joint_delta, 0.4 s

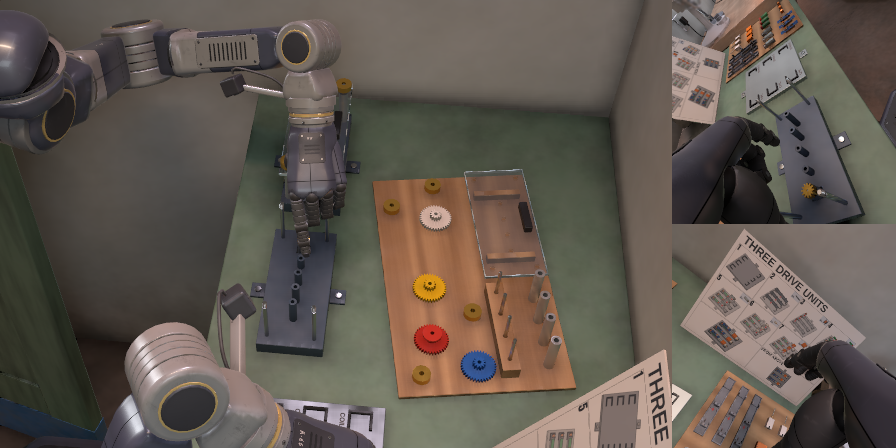R joints 43 84 -38 101 59 -115 34, 491 -240 305, 0 0 -100, 100 0 0, 96, tips 15 -12 123, 21 106 124, 4 106 125, -13 107 122, -28 104 102. L joints 72 63 -70 97 98 -93 -58, 411 262 95, 0 0 -100, -16 99 0, 72, tips 15 12 122, 15 -105 123, 6 -43 74, -10 -40 66, -21 -40 60. Torso joints 546. Base. Camera 523 -634 1166, -5 64 -77, 100 9 1

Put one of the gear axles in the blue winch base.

R499501500498500500500500 L454539524464510526549473t500483498i500518497m500500500r500500500l500500500 T499 B500500500
